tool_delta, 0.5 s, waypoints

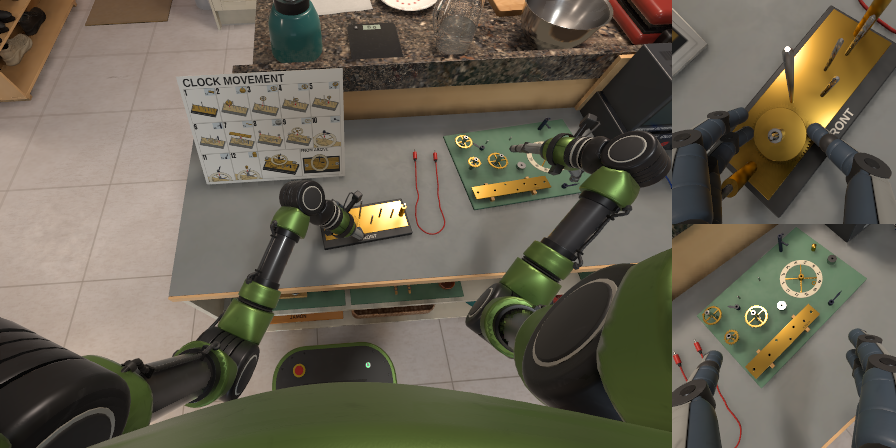R 500 620 476, 28 84 47, 86 0 -51, 126, tips 0 -75 146, 12 74 147, -12 74 147. L 36 783 396, 26 87 43, 71 13 -69, 58, tips 0 33 146, 12 -45 146, -12 -39 150. Base. Camera 823, 0 90 45, 100 0 0

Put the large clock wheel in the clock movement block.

R500500500t500500500i500500500m500500500 L506498490500500500511t500510499i500502500m500497497 B500500500
